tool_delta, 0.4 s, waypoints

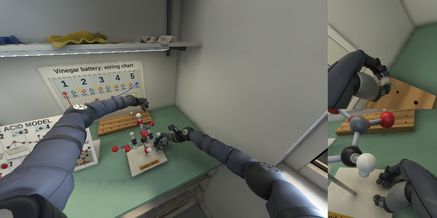R -43 556 429, -64 68 -36, -36 15 92, 22, tips 15 28 124, 24 65 125, 6 65 125, -10 41 66, -22 39 60. L -151 485 753, 11 96 28, -27 30 -92, 14, tips 15 -32 125, 25 -61 126, 7 -62 125, -10 -43 56, -22 -42 51. Base. Head 22 33. Camera 591, 0 54 84, 100 0 0

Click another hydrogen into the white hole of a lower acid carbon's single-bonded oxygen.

R486499514503499502509t500500500i500500500m497517506r500500500l500500500 L516524460527515534486t502490497i499505499m500504499r500500500l501501501 B500500500 E499500
